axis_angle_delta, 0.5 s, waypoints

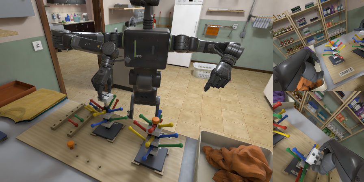R 418 -160 251, 0 0 -100, 97 -24 0, 32, tips 19 15 124, 14 79 125, 6 45 63, -10 42 57, -20 38 54. L 361 326 313, 15 -39 -91, -93 26 -26, 18, tips 15 -24 124, 16 -70 125, 6 -44 74, -10 -40 66, -22 -39 60. Base. Camera 1015 83 644, -86 -12 -50, -15 99 2

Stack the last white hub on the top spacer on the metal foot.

right position: -0.1 -0.3 -1.6; rotation: -0.10 0.07 0.99 6.6; gripper: 1.7; thumb: 0.1 4.2 -1.4; index: 0.7 -4.0 -1.4; middle: 0.0 0.0 0.0; ring: 0.0 0.0 0.0; little: 0.1 0.0 0.1
left position: 0.0 0.0 0.0; gripper: 1.8; thumb: 0.0 0.0 0.0; index: 0.0 0.0 0.0; middle: 0.0 0.0 0.0; ring: 0.0 0.0 0.0; little: 0.1 0.0 -0.1
base: 0.0 0.0 0.0
